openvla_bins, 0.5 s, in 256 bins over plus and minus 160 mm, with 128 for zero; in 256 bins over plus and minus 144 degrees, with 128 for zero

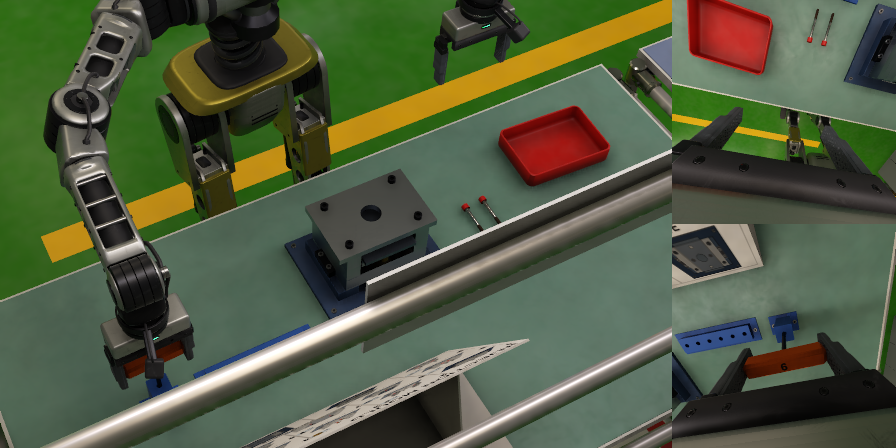R -258 201 1494, -2 61 80, -87 37 -31, 90. L 226 -269 1768, -2 60 80, -88 36 -29, 110. Base. Camera 2374, 2 -60 -80

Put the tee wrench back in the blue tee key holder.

128 131 131 128 128 128 255 128 128 128 128 128 128 255 128 128 128
